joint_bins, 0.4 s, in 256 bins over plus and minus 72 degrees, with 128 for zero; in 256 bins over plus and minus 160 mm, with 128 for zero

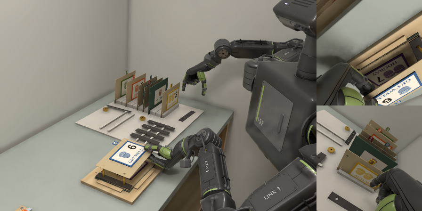R joints 85 146 -87 133 77 -57 35, 154 -543 985, 0 8 -100, 74 -67 -6, 55, tips 15 0 124, 15 97 126, 6 43 74, -10 40 66, -21 38 60. L joints 48 6 -84 112 6 -73 -114, 406 -175 926, 79 -61 2, 6 11 99, 0, tips 15 -38 125, 25 -52 126, 7 -53 126, -10 -43 57, -22 -41 52. Torso joints 416. Base. Camera 567 738 1528, -18 -89 -42, -98 17 7

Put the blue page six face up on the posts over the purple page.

128 128 128 128 128 128 128 116 128 134 125 128 120 126 128 128 128 128 128 128 128 128 128 127 128 127 127 127 129 128 0 128 128 128 128 128 128 128 128 128 128 128 128 128 128 128 128 128 128 128
